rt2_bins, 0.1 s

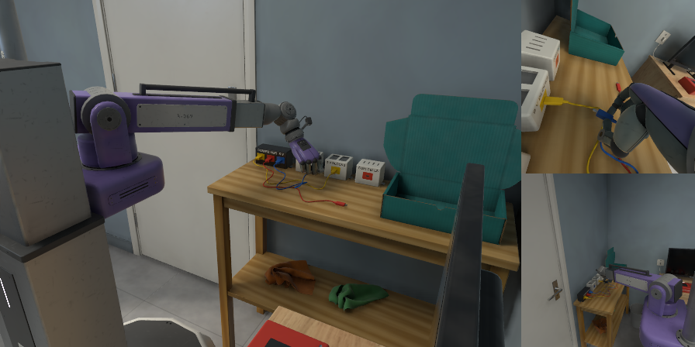R 551 -373 46, 21 -6 -98, -47 -88 -5, 0, tips 18 36 104, 19 59 104, 7 33 74, -8 29 66, -17 30 59. Base. Camera -532 -838 531, 79 49 -38, 53 -85 -1

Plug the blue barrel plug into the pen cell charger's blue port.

0 131 138 128 128 127 142 255 128 128 128 128 128 128 128 128 128 128 128 128 128 128 128 128 128 128
